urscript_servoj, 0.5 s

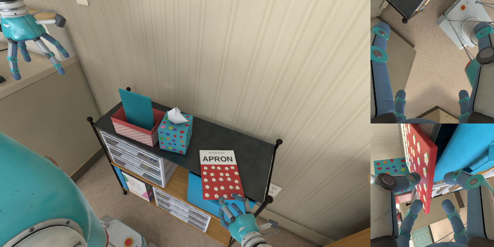R joints -22 82 -15 106 2 27 -79, 373 -429 752, 69 62 -38, -68 35 -64, 46, tips 0 -30 123, 29 0 123, 0 29 123, -29 0 123. L joints 112 64 -61 112 -55 105 -9, 343 177 1101, 0 0 -100, 0 -100 0, 126, tips 0 73 123, 73 0 123, 0 -73 123, -73 0 123. Torso joints 340. Camera 90 -397 1359, 64 31 -71, 45 -89 2
servoj([-0.3824, 1.4354, -0.2558, 1.8450, 0.0433, 0.4787, -1.3869]) # right
rq_move(162) # right
set_thumb([0.000, -0.030, 0.123]) # right
set_index([0.029, 0.000, 0.123]) # right
set_middle([0.000, 0.029, 0.123]) # right
set_ring([-0.029, 0.000, 0.123]) # right
servoj([1.9615, 1.1141, -1.0708, 1.9613, -0.9552, 1.8284, -0.1600]) # left
rq_move(0) # left
set_thumb([0.000, 0.073, 0.123]) # left
set_index([0.073, 0.000, 0.123]) # left
set_middle([0.000, -0.073, 0.123]) # left
set_ring([-0.073, 0.000, 0.123]) # left
set_torso([0.340])

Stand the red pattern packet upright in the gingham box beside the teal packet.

servoj([-0.2606, 1.3836, -0.3394, 1.8534, -0.0002, 0.4093, -1.3726]) # right
set_index([0.029, 0.000, 0.122]) # right
set_middle([0.000, 0.030, 0.123]) # right
set_ring([-0.030, 0.000, 0.123]) # right
